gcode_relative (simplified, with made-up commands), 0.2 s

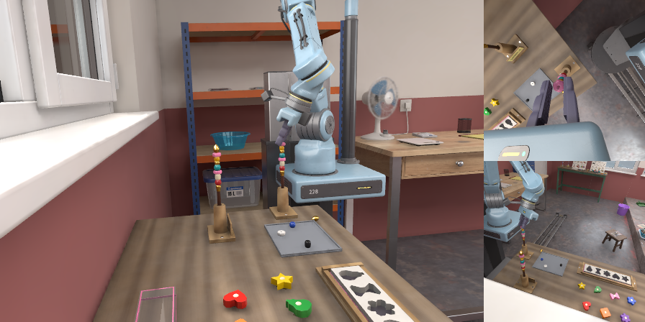R 379 -203 206, -21 -37 -90, -88 48 0, 20. Camera 1278 -432 330, -97 13 -19, 14 99 -4

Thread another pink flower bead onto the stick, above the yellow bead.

G91 G1 X-0.1 Y0.0 Z-0.5 A0.0 B0.0 C0.0 S29.9
